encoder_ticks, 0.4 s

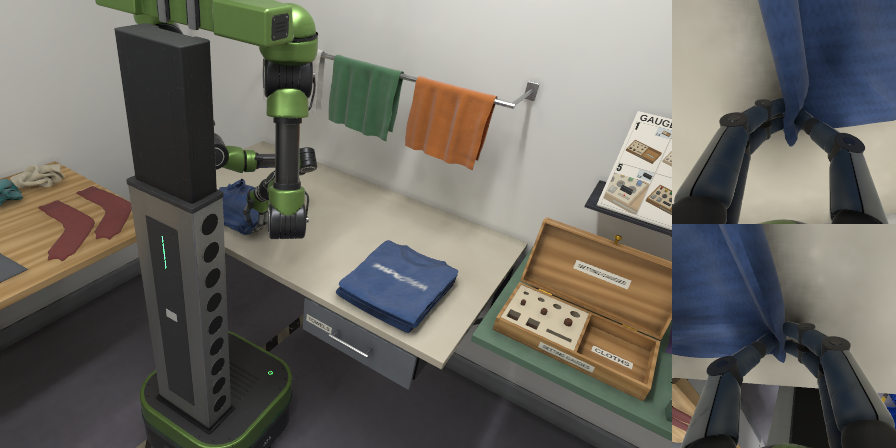R joints -41 -25 109 43 -54 119, 246 24 836, -1 16 -99, -7 -98 -16, 3, tips 0 -15 146, 12 6 148, -12 5 148. L joints -37 13 73 -41 -105 -68, 462 39 835, 0 9 -100, 18 98 9, 4, tips 0 17 146, 12 -4 147, -12 -4 147. Torso joints 732. Base. Camera -963 -978 1854, 74 41 -53, 53 -85 8
1583,1766,3286,2533,1437,3397,3,0,-15,146,12,6,148,-12,5,148,1632,2193,2874,1581,849,1272,4,0,17,146,12,-4,147,-12,-4,147,732,0,0,2048

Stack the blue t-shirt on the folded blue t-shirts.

1606,1798,3327,2449,1248,3363,0,0,8,136,12,-11,139,-12,-13,139,1714,2143,3001,1697,836,1311,0,0,-5,136,12,12,139,-12,12,139,732,0,0,2048
